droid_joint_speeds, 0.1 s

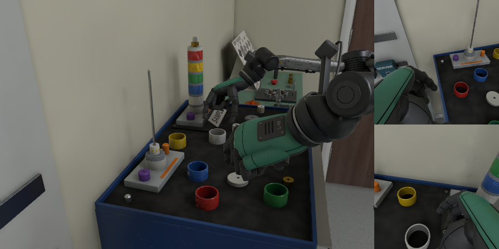R joints 43 50 -41 101 -130 57 -120, 574 -180 65, 10 49 -87, 98 -22 -1, 49, tips 15 3 124, 15 90 126, 6 43 74, -9 41 66, -22 39 59. L joints 68 94 -62 130 82 -47 59, 430 245 172, 6 -49 -87, -99 -13 0, 40, tips 15 -9 125, 15 -85 125, 6 -43 74, -10 -40 66, -21 -39 60. Torso joints 350. Base. Camera 399 733 461, 26 -87 -41, -96 -28 -3

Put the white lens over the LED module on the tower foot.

[-0.12, -0.19, -0.16, 0.03, -0.38, -0.09, 0.25, 0.49, 0.000, 0.000, 0.000, 0.000, 0.000, 0.000, 0.000, 0.000, 0.000, 0.000, 0.000, 0.000, 0.000, 0.000, 0.000, 0.00, 0.00, 0.00, -0.01, 0.01, 0.00, -0.01, 0.59, 0.000, 0.000, 0.000, 0.000, 0.000, 0.000, 0.000, 0.000, 0.000, 0.000, 0.000, 0.000, 0.000, 0.000, 0.000, 0.000, 0.000, 0.000, 0.00]
